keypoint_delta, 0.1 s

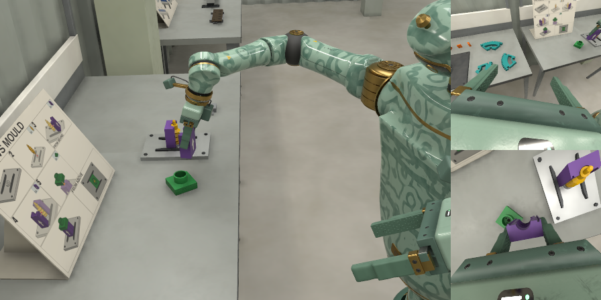R -133 686 1195, -28 96 5, 19 0 98, 56. L 173 472 510, -82 50 29, 43 20 88, 110. Base. Camera 1664, -2 52 85, 100 5 0

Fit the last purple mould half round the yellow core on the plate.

R507511559503499505492499486 L500500500 B500500500
